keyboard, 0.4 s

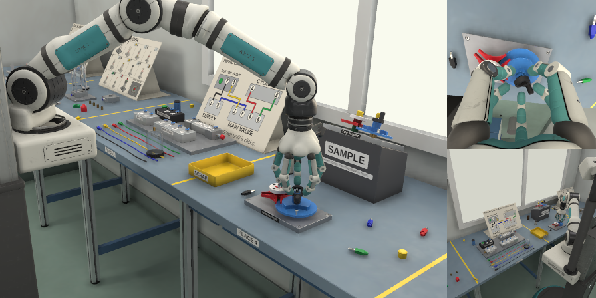R 192 502 1130, 3 100 -2, -10 -2 -99, 47, tips 0 -31 147, 30 -10 146, 19 25 147, -19 26 147, -30 -10 147. Base. Camera 590, 0 34 94, 100 -1 0

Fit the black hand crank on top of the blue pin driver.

> a1 r9 s1 x1
